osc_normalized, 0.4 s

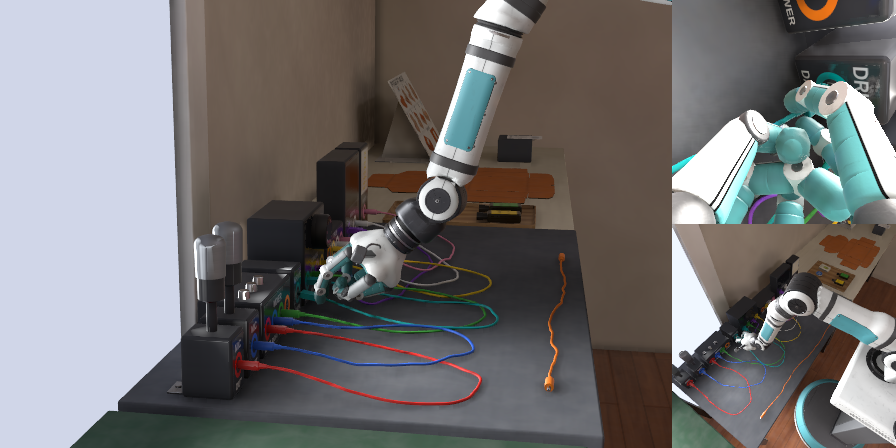R 728 110 30, 72 0 -70, 22 -95 23, 22, tips 0 17 120, 16 -8 146, 9 16 146, 16 -14 98, 23 8 76. Base. Camera 407 1730 519, 18 -96 -21, -98 -19 0

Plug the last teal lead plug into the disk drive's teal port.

[0.000, 0.000, 0.000, 0.000, 0.000, 0.000, 0.55, 0.000, 0.000, 0.000, 0.038, 0.019, 0.003, 0.033, 0.006, 0.002, 0.000, 0.000, 0.000, 0.000, 0.000, 0.000, -0.002, 0.000, 0.000]
